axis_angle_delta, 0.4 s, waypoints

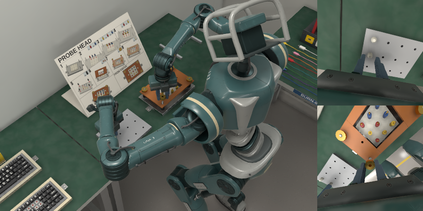R 317 96 107, 0 1 -100, -56 -83 0, 26. L 361 360 53, 0 0 -100, 0 -100 0, 28. Base. Camera -385 871 1357, 43 -45 -78, -74 -68 -1

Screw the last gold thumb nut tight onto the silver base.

right position: 0.1 0.0 -2.4; gripper: 0.0
left position: 0.0 0.0 0.0; rotation: 0.93 0.22 -0.29 0.1
base: 0.0 0.0 0.0
